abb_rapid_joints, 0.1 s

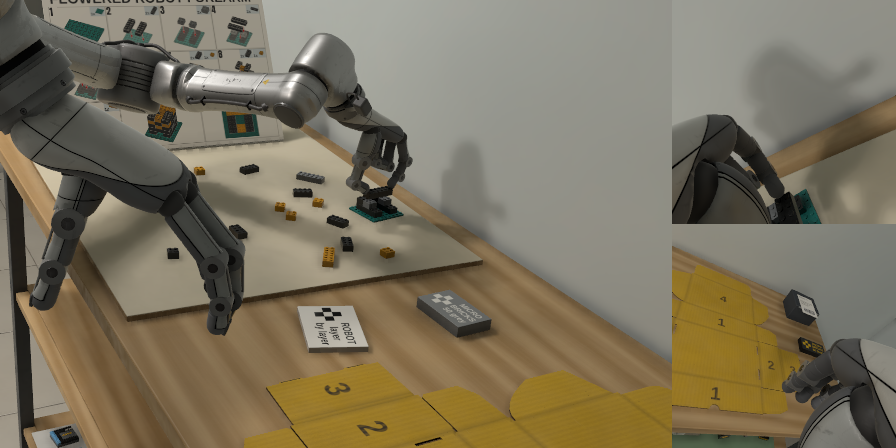R joints 60 110 -47 117 -86 61 -148, 493 -400 280, 0 0 -100, 100 0 0, 104, tips 9 -10 133, 25 112 135, 7 113 135, -11 113 131. L joints 37 55 -33 99 30 -87 77, 708 433 60, 5 -5 -100, -77 -64 -1, 25, tips 15 -20 122, 17 -76 124, 7 -48 68, -11 -46 60. Torso joints 669. Base. Camera 619 -997 598, 2 92 -39, 100 2 8
T_ROB_R: MoveAbsJ [60.1,110.0,-47.2,117.4,-86.1,60.6,-147.9], vmax, fine, tool0;
T_ROB_R: g_MoveTo 103.7;
T_ROB_R: Set_thumb [8.8,-10.0,133.1];
T_ROB_R: Set_index [24.9,112.2,134.9];
T_ROB_R: Set_middle [6.5,112.7,135.3];
T_ROB_R: Set_ring [-11.4,113.1,131.3];
T_ROB_L: MoveAbsJ [37.5,54.6,-33.3,98.7,30.3,-86.9,76.6], vmax, fine, tool0;
T_ROB_L: g_MoveTo 25.4;
T_ROB_L: Set_thumb [14.7,-20.5,122.3];
T_ROB_L: Set_index [17.1,-76.1,123.9];
T_ROB_L: Set_middle [7.2,-48.0,67.9];
T_ROB_L: Set_ring [-10.6,-46.2,60.1];
Set_torso [669.4];
Set_base [0.0,0.0,0.0];

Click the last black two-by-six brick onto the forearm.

T_ROB_R: MoveAbsJ [60.0,110.1,-47.2,117.4,-86.0,60.5,-147.9], vmax, fine, tool0;
T_ROB_L: MoveAbsJ [37.9,53.8,-33.9,95.5,29.2,-84.7,76.1], vmax, fine, tool0;
T_ROB_L: g_MoveTo 10.0;
T_ROB_L: Set_thumb [15.7,-29.5,120.4];
T_ROB_L: Set_index [18.4,-67.1,120.9];
T_ROB_L: Set_middle [7.4,-47.9,68.6];
T_ROB_L: Set_ring [-10.6,-45.5,60.8];
